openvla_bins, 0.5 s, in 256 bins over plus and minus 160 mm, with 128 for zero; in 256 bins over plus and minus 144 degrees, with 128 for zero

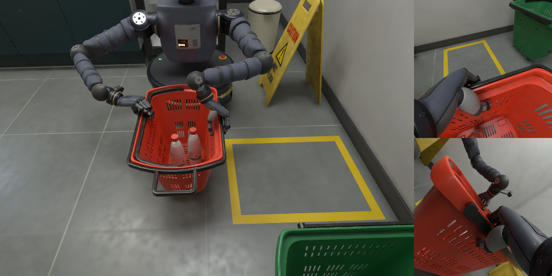R -252 -91 1034, 55 78 30, 81 -42 -42, 18, tips 15 26 125, 21 62 126, 4 57 126, -12 61 123, -28 90 109. L 43 -19 961, -10 95 28, -99 -7 -10, 21, tips 15 -24 125, 21 -61 126, 4 -60 126, -12 -60 122, -28 -81 109. Camera 1004, -2 -68 -73

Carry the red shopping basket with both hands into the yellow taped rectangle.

128 128 128 128 128 128 0 128 134 128 128 123 128 128 128 128 128 130 128 128 128 128 128 128 128 128 128 128 37 129 122 126 128 128 127 128 133 127 128 133 128 128 128 128
